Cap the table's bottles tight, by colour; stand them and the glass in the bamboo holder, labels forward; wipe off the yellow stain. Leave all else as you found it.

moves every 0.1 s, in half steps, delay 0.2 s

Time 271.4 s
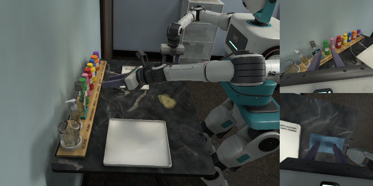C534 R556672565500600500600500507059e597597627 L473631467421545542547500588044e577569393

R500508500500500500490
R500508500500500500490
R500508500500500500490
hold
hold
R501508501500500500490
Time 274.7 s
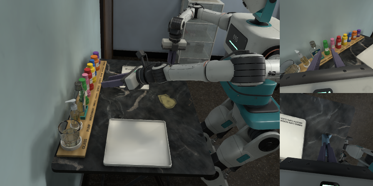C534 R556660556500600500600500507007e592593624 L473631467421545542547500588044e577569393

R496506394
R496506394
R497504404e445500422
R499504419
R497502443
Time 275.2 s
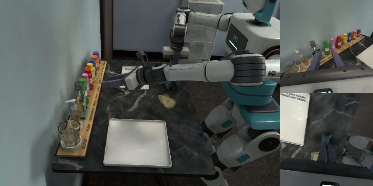C534 R555660528500600500600500507007e571595603 L473631467421545542547500588044e577569393

R497502466
R499500484
hold
hold
hold
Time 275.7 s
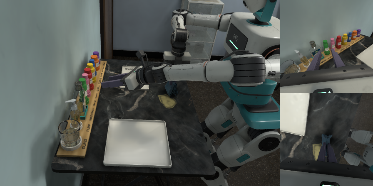C534 R554660517500600500600500507007e564595591 L473631467421545542547500588044e577569393

hold
R500508500
R500518500
R500534500
R500546500
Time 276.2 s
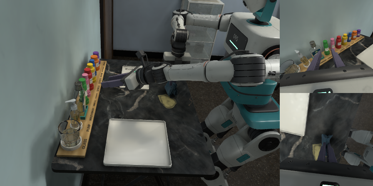C534 R554662516500600500600500507007e564595591 L473631467421545542547500588044e577569393

R500550500
R500546497
R501532484
R501516467
R504512442
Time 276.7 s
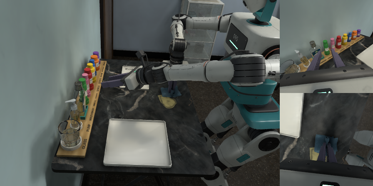C534 R554673516500600500600500507007e565601590 L473631467421545542547500588044e577569393

R506512421
R507512411e479506417
R507512408
R507512405
R504512408
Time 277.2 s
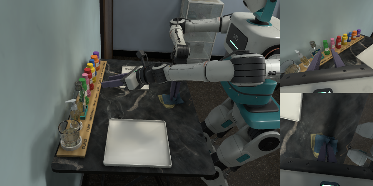C534 R555673497500600501600500507007e560602574 L473631467421545542547500588044e577569393

R493512422
R479512442
R466512480
R463512520
R470512561
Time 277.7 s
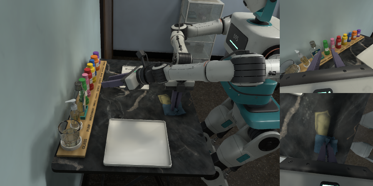C534 R553673478500600501600500507007e559603553 L473631467421545542547500588044e577569393

R483512585e500498582
R493512595e504494589
R496514598
R494514599
R493514595
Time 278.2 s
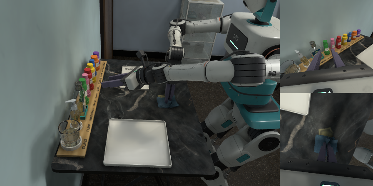C534 R547673495499600499600501507007e559602568 L473631467421545542547500588044e577569393

R486514585
R476514566
R467514527
R463514486
R473512448
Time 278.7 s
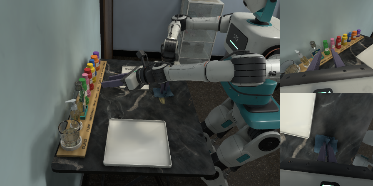C534 R543673515500600499600500507007e564601588 L473631467421545542547500588044e577569393

R490512422
R503512409
R507512408e487506417
R507512408e492502415
R507510408e497504415
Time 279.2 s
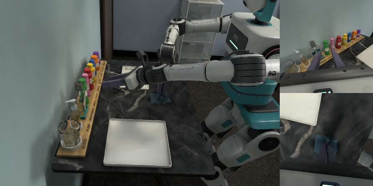C534 R539673498500600500600500507007e560602572 L473631467421545542547500588044e577569393

R507504417e502502422
R506490429e503492435
R503464455
R503442480
R504440510
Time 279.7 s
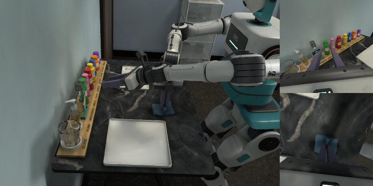C534 R541671476500600501600500507007e559601550 L473631467421545542547500588044e577569393

R508452537
R511472568
R515490592
R518500603
R518502606e515502606
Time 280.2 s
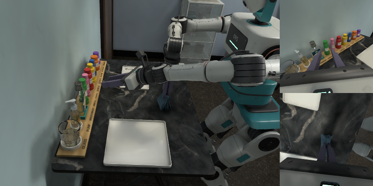C534 R543659486499600500600501507007e558595557 L473631467421545542547500588044e577569393

R518504606e522498602
R520504608e531500602
R521504606e538502598
R520502605e545498593
R518502606e555496595
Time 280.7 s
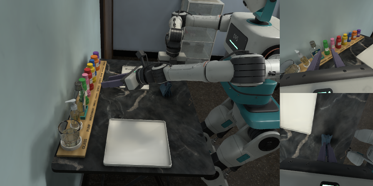C534 R547660513499600499600501507007e563596587 L473631467421545542547500588044e577569393

R518502609e562496588
R518502606e569494584
R518502603
R518502600
R517504593
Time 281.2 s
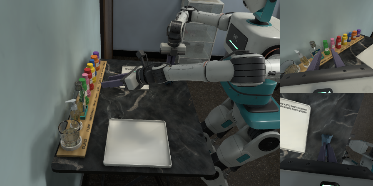C534 R552660542499600499600501507007e579595613 L473631467421545542547500588044e577569393

R511502571
R507500544
R503500520
hold
R500500500
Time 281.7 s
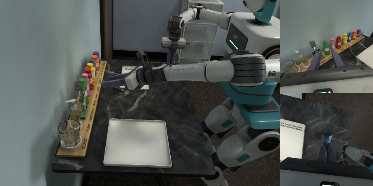C534 R556660564499600499600501507007e597594627 L473631467421545542547500588044e577569393

hold
hold
R500508500
R500520500
R500534500
R500542500
